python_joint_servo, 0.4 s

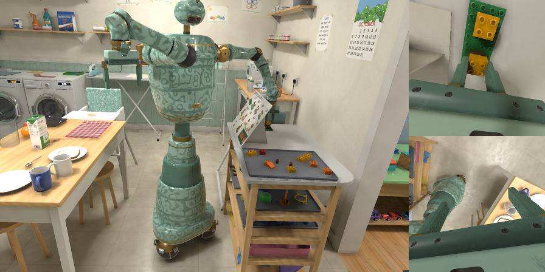R joints 93 -9 67 107 24 145 23, 336 -485 422, 0 0 -100, 0 -100 0, 110. L joints 5 93 -56 93 101 -42 -25, 220 583 56, -1 1 -100, 61 80 0, 30. Torso joints 465. Base. Camera 1264 -836 610, -72 58 -37, 61 79 5
right.servo_j([1.629, -0.165, 1.177, 1.859, 0.424, 2.537, 0.405])
right.gripper.move(0.110)
left.servo_j([0.086, 1.621, -0.986, 1.621, 1.766, -0.741, -0.434])
left.gripper.move(0.030)
torso.move(0.465)
base.move(0.000, 0.000, 0.000)

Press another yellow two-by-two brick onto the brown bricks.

left.servo_j([0.088, 1.597, -0.979, 1.607, 1.748, -0.761, -0.408])
left.gripper.move(0.000)
